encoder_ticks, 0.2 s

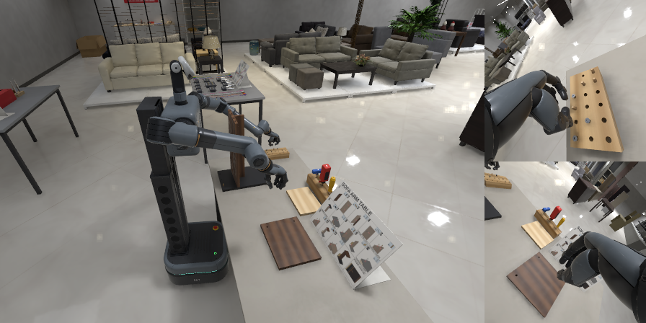R joints 39 127 -50 126 125 -31 -17, 470 -410 1100, 2 -1 -100, 90 43 1, 12, tips 17 32 124, 25 61 125, 6 61 125, -14 62 121. L joints 39 60 -70 73 33 -43 82, 645 432 806, -2 0 -100, -86 -51 1, 5, tips 17 -31 108, 25 -62 109, 6 -44 75, -13 -40 67. Torso joints 721. Base. Camera 271 -1254 1799, 6 83 -56, 100 -8 -1
2494,3489,1475,3481,3467,1691,1851,12,17,32,124,25,61,125,6,61,125,-14,62,121,2497,2730,1256,2880,2420,1562,2980,5,17,-31,108,25,-62,109,6,-44,75,-13,-40,67,721,0,0,2048

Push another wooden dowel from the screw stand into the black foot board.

2495,3489,1475,3481,3468,1691,1850,12,17,32,124,25,62,125,6,61,125,-14,62,121,2548,2622,1240,2728,2444,1592,2920,5,18,-31,108,25,-62,108,6,-44,75,-13,-41,67,721,0,0,2048
